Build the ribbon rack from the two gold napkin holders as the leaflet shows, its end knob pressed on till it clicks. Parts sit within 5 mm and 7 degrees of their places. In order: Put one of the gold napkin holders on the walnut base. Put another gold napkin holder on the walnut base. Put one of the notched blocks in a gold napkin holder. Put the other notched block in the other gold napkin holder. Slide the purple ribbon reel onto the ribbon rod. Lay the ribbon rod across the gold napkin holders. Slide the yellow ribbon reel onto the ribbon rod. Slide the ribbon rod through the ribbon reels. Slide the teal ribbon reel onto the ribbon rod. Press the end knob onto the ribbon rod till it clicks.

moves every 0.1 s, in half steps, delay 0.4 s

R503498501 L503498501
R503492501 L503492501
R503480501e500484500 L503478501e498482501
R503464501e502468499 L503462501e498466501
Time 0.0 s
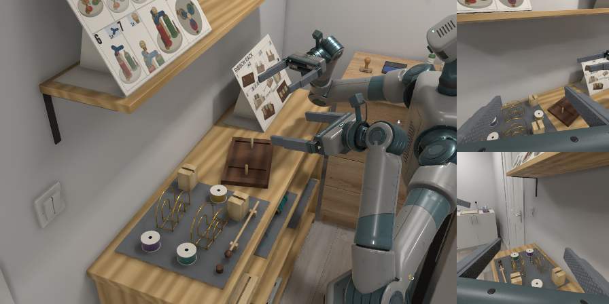C535 R537670591424519438440513579128e599724683 L541658508434532568570493571128e579704412

R504454502e504458500 L504452502e499458503
R505456501e504462500 L504458502e499462503
Re503476501 L504472502
hold
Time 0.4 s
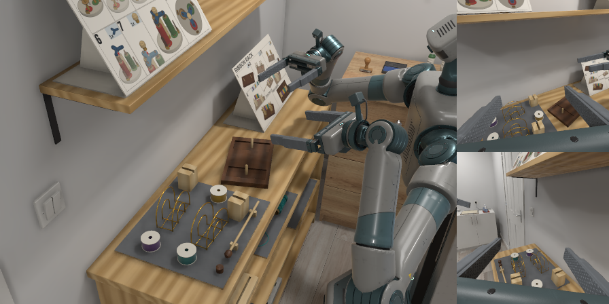C535 R537666591424519438440513579128e599722683 L540654507434532568570493571128e579702412

hold
hold
hold
hold
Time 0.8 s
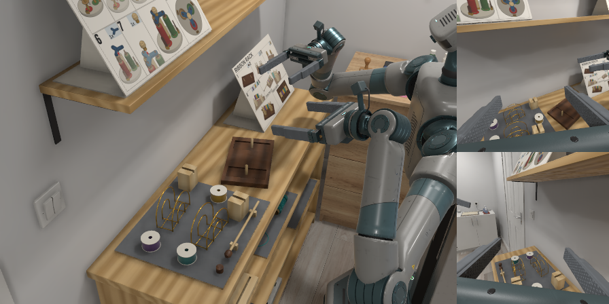C535 R538662591424519438440513579128e599717683 L541650508434532568570493571128e579697412

R509516515505496497460
R517536532513492495460
R526564555522488489470
R535582570528484485500 L504498502
R539596581532482483500
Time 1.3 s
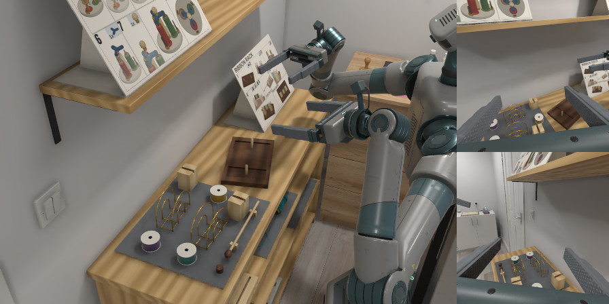C535 R538663591424520438439513578116e600717683 L541650508434532568570493571128e579697412

R542602585534478482500
R543604586534476482500
R544604588533476480500
R544602585533476480500
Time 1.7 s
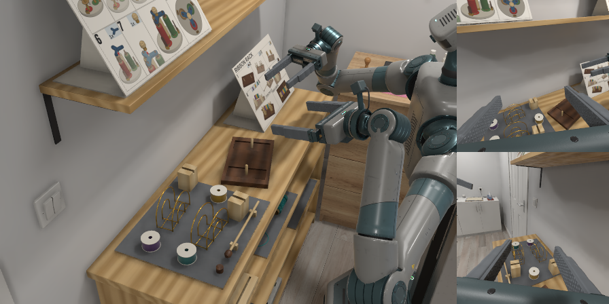C535 R542675601431533436434507575086e613716694 L541650508434532569570493571128e579697412

R542596582531476481500
R537580569526480485500
R528564555521484488500
R520540533514490492500
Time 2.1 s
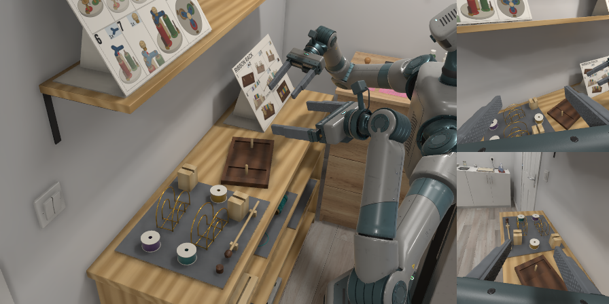C535 R548692615443551436425501567086e630714704 L541650508434532568570493571128e579697412

R510520517
hold
hold
hold
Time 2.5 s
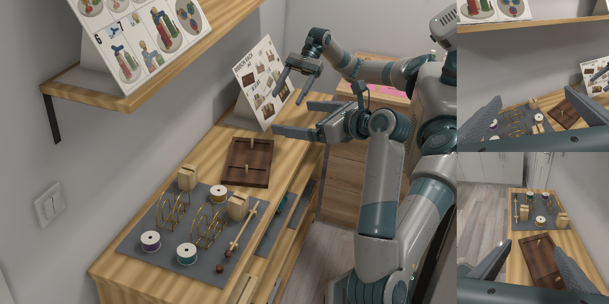C535 R553703625454563437419499559086e638712708 L541650508434532568570493571128e579697412

hold
hold
R504496500
hold
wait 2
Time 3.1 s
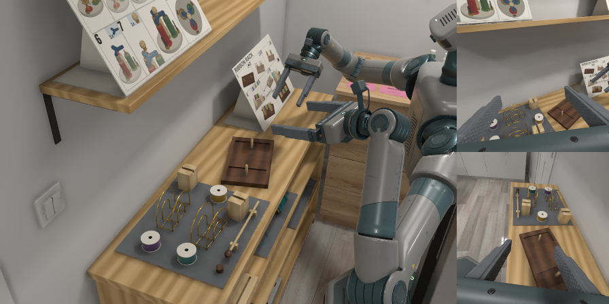C535 R553704626455564438419498558086e638712708 L541650508434532568570493571128e579697412

hold
B500503498
B500513493
B501527486
B502540478
B502551472
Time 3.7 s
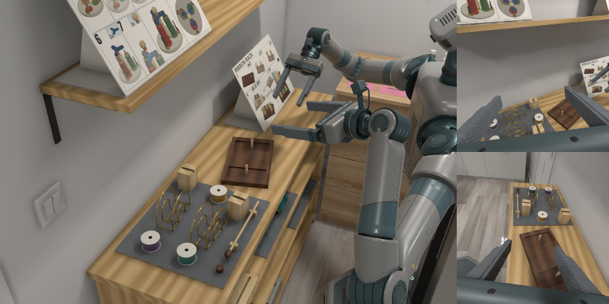C535 R554704626455564438419498558086e638711708 L541650508434532568570493571128e579697412

B502560468
B503564466
B504564465
B503561467
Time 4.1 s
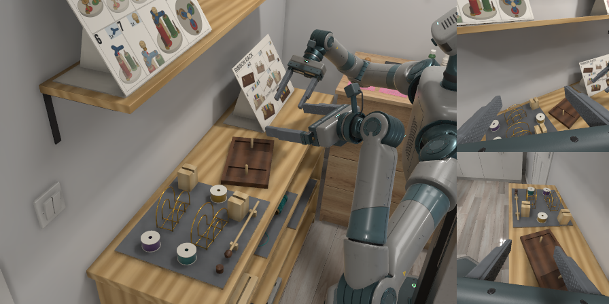C535 R554704618451564441422499563086e643712695 L535650501438532572574493567128e568697403

B502555470
B502545475
B502533482
B501520490
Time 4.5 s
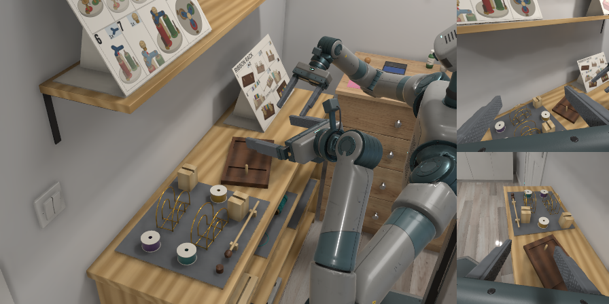C535 R554704602445564447429498571086e651712672 L522650488447532578581493558128e547697389

hold
hold
hold
hold
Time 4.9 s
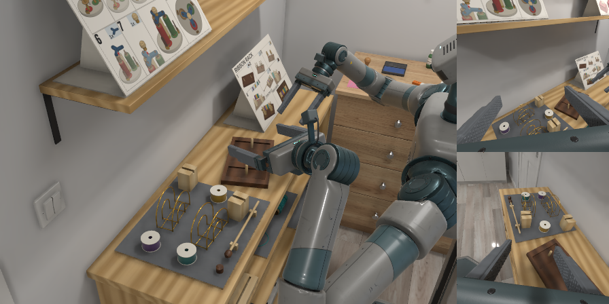C535 R553704595443564449433498574086e654711659 L516650482450532581584492554128e534696382

hold
hold
hold
hold
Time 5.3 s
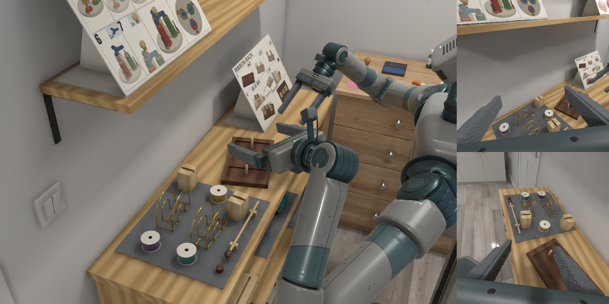C535 R554704596443564449433499574086e654711659 L517650484450532581584493554128e534697382

hold
R486506480503498498500
R466514460507496496500
R441526433511492491500
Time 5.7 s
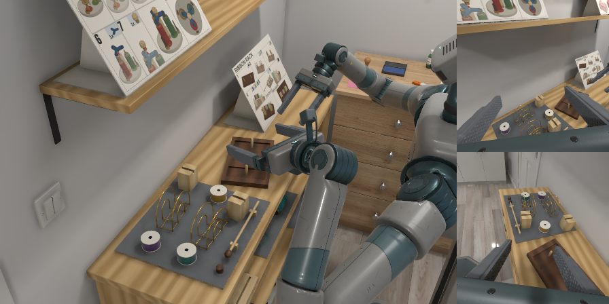C535 R554704596443564449433498574086e654711659 L516650483450532581584493554128e534697382

R426534416514490489500
R416540403516490488500
R413540398519490489500
R410540397519490489500
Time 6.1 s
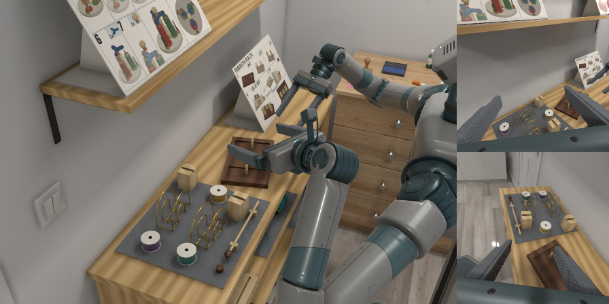C535 R548707589446568450431498572086e645713657 L516650483450532581583493555128e534697382

R409540396519488489500
R409540396516488488500
R409540396516488488500
R410540397516488488500
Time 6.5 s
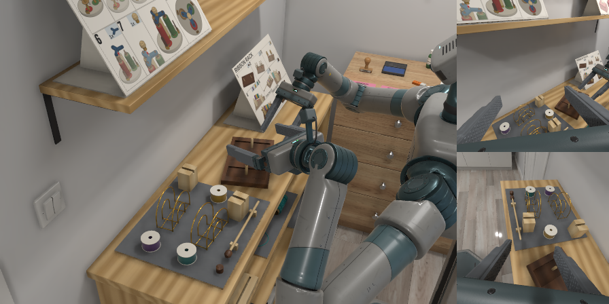C535 R535713575453575453427496568086e620714648 L516650483450532581583493555128e534697382

R410540397516488488500
R411542399516488488500
R411540399515488486500e391476388
R411540399515486486500e398474381
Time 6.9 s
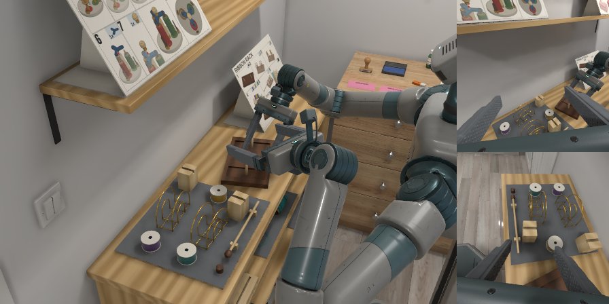C535 R518720556463583458421496561086e597712635 L516650483450532581583493555128e534697382

R410540400515486486500
R412540401514486489500
R415538404514488489500
R428532419511490491500
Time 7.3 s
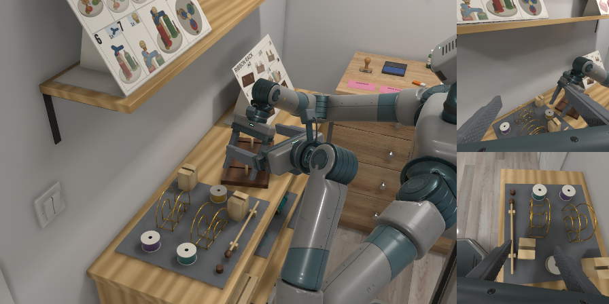C535 R506726542472588463417497556086e579708617 L516650483450532581583493555128e534696382

R443524436509492492500
R466514462
hold
hold
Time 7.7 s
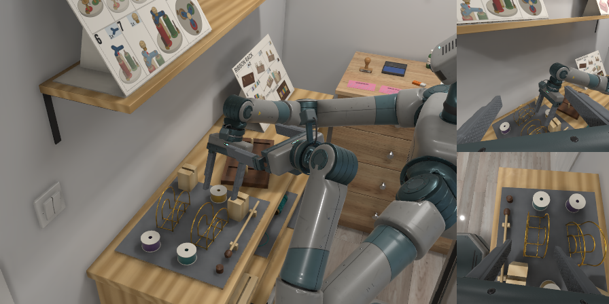C535 R490734525483593469412500548086e566701597 L516650483450532581583493555128e534696382

hold
hold
hold
R501520497
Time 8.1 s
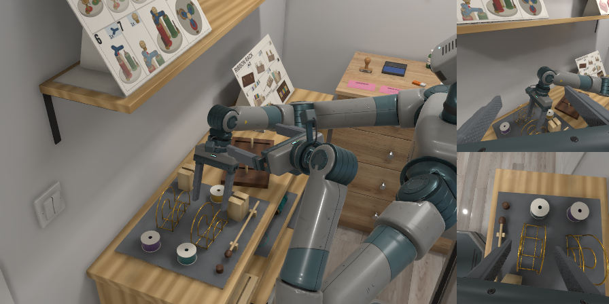C535 R487735521484594470412500547086e562698590 L516650483450532581584493554128e534696382

R499542494
R499566491
R498576489
R498572492499502503500
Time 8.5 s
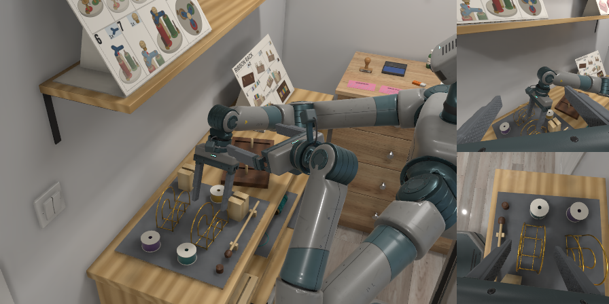C535 R487736521484594470412500547086e562699590 L516650483450532581584493554128e534696382

R498558492e508538486
R500538496
hold
R502504499500500500500
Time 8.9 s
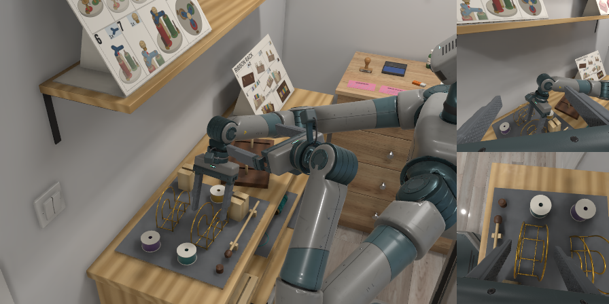C535 R486747519484594470412500547086e564704589 L516650483450532581584493554128e534696382

R503498501500500500460
R503498501500500500460
R503498501500500500460
R503498501500500500460
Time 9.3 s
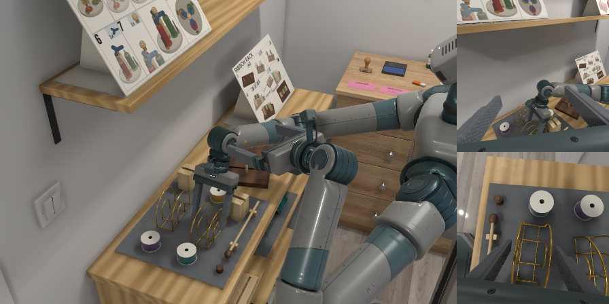C535 R486752519483594470412500548086e565708588 L516650483450532581584493554128e534696382

R503498501500500500490
R503498501500500500490
R503498501500500500490
hold
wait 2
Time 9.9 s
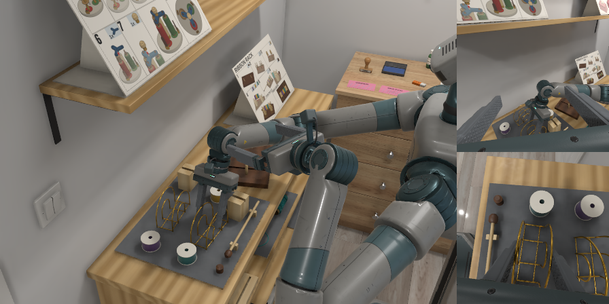C535 R486752519483594470412500548058e565708588 L516650483450532581584493554128e534696382

hold
R504472502 L490516515493504500460
R504444507500502500500 L476538531484510500460
R507412515500506500500 L455566550475516501470
R511398526502512499500 L445586563468520501500
R516388542502518499500 L436600571463522501500
R520388560502524496500 L433604575462522502500
R528392581502530496500e506454548 L431606576460524503500
R534402599504536495500 L430606574459524501500
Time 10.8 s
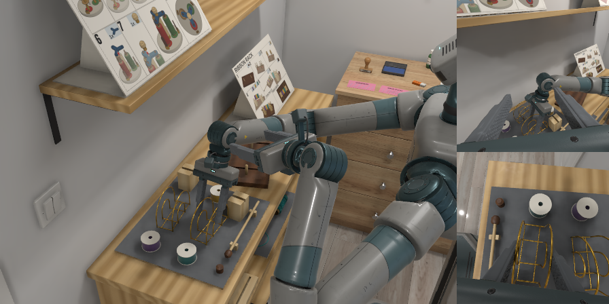C535 R486743520483594470413500549058e563702590 L511657488455539580586497550086e531699386

R539422616502538496500e525460581 L430606574461526500500
R543442630502540496500e540460602 L430606574462528499500
R547466640502538496500e553470611 L430606574462530499500
R547482644503538498500e562468615 L430606574464530498500
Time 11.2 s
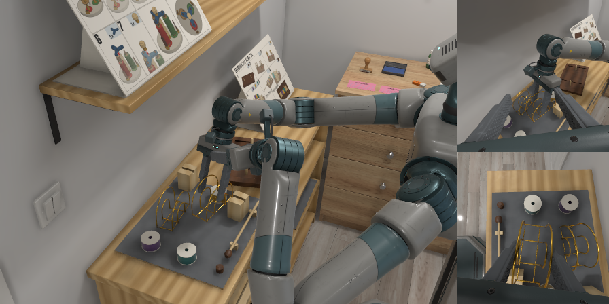C535 R489726529480595474421500561058e564695598 L500674499465555576592507538086e525702397

R549492643502536499500e568478609 L429606573464532498500
R547496644502536499500e573486603 L428604571466532497500
R549498643502536499500 L430602570467532496500
R550498645502536499500 L431602572469534495500
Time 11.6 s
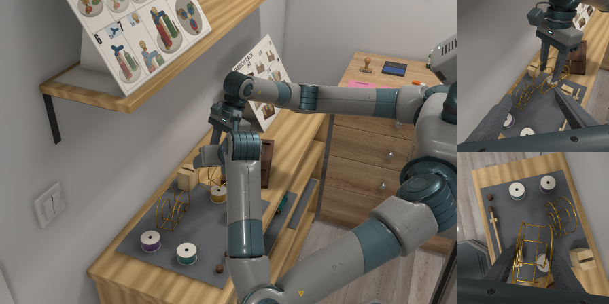C535 R495717550476595480436500577058e571689615 L488691511477571567597512520086e518704411

R550498645502536499500 L431602572471534494500
R548498646500536500500 L431602572471536494500
R547498644501536502500 L432598569474534495500
R547500644499536503500 L434594565474534495500
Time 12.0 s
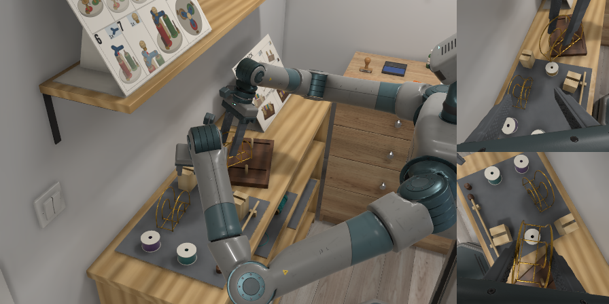C535 R502717573473595486453499588058e583688631 L476708523491583556599511500086e513704427

R549506643499536503500 L442580556477528497500
R548516642499536503500 L454562544482522497500
R547530637501538502500 L472538526488512500500
R545546629502538503500 L486518511494506501500
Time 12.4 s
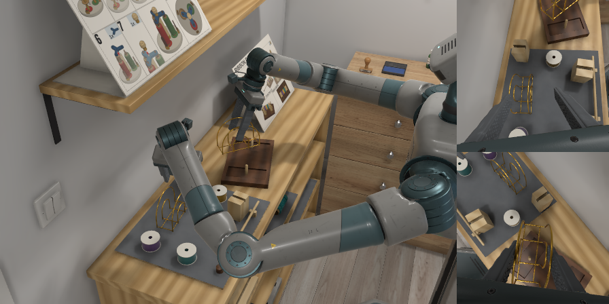C535 R509717596471595492471499596058e597688643 L465725534505590543597505478086e509699448

R542564620500538504500 L496504500
R536576607501536506500
R529574587500532504500
R522564564500524504500
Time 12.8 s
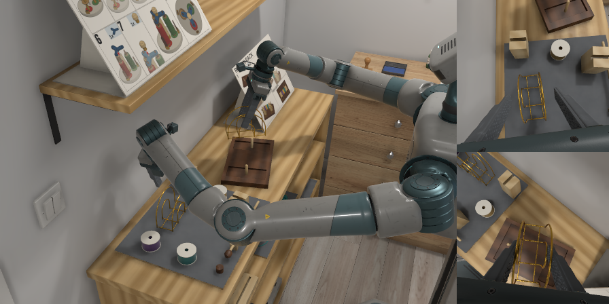C535 R516720619468595498491499600058e611690652 L458735541512594532594499466086e509694462

R513542537
R508520516501508502500
hold
hold
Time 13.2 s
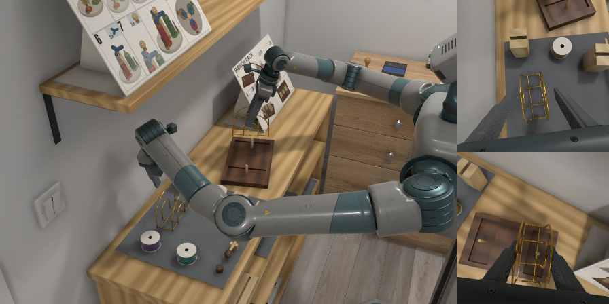C535 R522733638466594505512500599058e623696656 L457735541511594532594500466086e509694462

hold
hold
hold
hold
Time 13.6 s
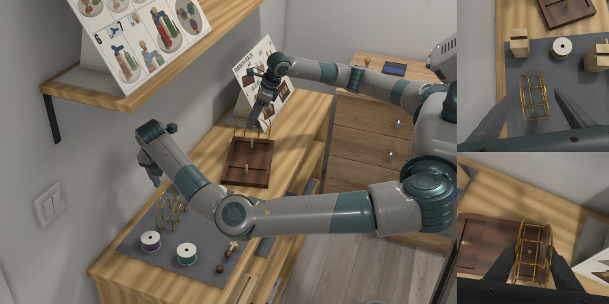C535 R523736640465594506516499599058e625697657 L457735541511594532594500466086e509694462

R500496496 L504496495
hold
hold
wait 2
L502520499
